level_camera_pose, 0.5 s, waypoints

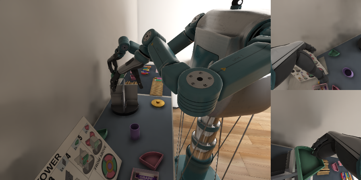R -154 400 955, 5 100 -3, -80 5 60, 0, tips 15 39 124, 24 52 125, 6 53 125. L -39 312 575, 0 100 0, 100 0 8, 96, tips 15 12 123, 23 -106 124, 6 -106 125. Base. Camera 1465, -1 49 87, 100 2 0
R461600489505600497420505560000t500500500i500500500m500500500 L490578394500600500600500508096t500500500i500500500m500500500 B500500500

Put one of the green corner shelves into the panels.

R455623500504600496437505578001t502509497i499495498m500497498
